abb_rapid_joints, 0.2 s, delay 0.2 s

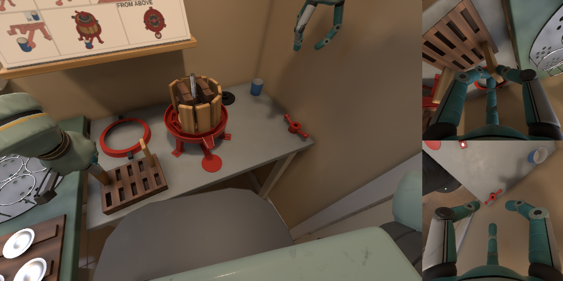R joints 132 39 -124 64 -103 123 -143, 545 -367 328, 0 0 -100, 47 -88 0, 53, tips 0 -34 146, 30 17 146, -30 17 147. L joints 113 54 -110 143 -134 103 162, 390 254 130, 32 13 -94, -28 96 4, 6, tips 0 15 146, 5 -7 143, -6 -7 143. Torso joints 254. Base. Head -11 51. Camera 100 -15 523, 61 -12 -78, -19 -98 0
T_ROB_R: MoveAbsJ [131.8,39.2,-123.6,64.3,-102.8,123.5,-143.0], vmax, fine, tool0;
T_ROB_R: g_MoveTo 52.6;
T_ROB_R: Set_thumb [0.0,-34.1,146.5];
T_ROB_R: Set_index [29.8,17.1,146.5];
T_ROB_R: Set_middle [-29.7,17.3,146.7];
T_ROB_L: MoveAbsJ [113.1,53.9,-109.7,143.3,-134.0,103.4,162.3], vmax, fine, tool0;
T_ROB_L: g_MoveTo 6.1;
T_ROB_L: Set_thumb [0.0,15.4,145.8];
T_ROB_L: Set_index [5.4,-6.8,142.9];
T_ROB_L: Set_middle [-5.9,-6.9,142.6];
Set_torso [253.5];
Set_base [0.0,0.0,0.0];
Set_head [-11.2,51.1];

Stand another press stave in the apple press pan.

T_ROB_R: Set_thumb [0.0,-33.9,146.4];
T_ROB_R: Set_index [29.6,16.8,146.4];
T_ROB_R: Set_middle [-29.7,17.4,146.7];
T_ROB_L: MoveAbsJ [118.4,53.9,-106.1,141.0,-127.1,106.0,157.0], vmax, fine, tool0;
T_ROB_L: g_MoveTo 10.5;
T_ROB_L: Set_thumb [0.0,-7.0,132.4];
T_ROB_L: Set_index [-14.8,8.0,125.8];
T_ROB_L: Set_middle [13.5,7.9,126.5];
